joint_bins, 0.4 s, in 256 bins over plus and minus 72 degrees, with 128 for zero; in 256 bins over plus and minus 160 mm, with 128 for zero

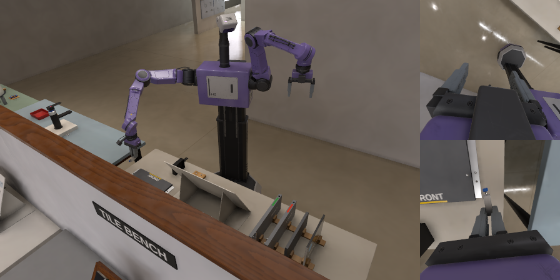R joints 114 61 33 83 87 64 8, 520 -474 96, 6 -5 -100, -22 -98 3, 13. L joints 169 -14 -53 102 48 -100 -23, 345 465 498, 0 0 -100, 0 -100 0, 94. Torso joints 802. Base. Camera 1746 459 1157, -78 -27 -56, -29 96 -6

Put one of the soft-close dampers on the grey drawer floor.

105 108 139 96 144 127 126 1 128 128 128 128 128 128 128 255 128 128 128 128
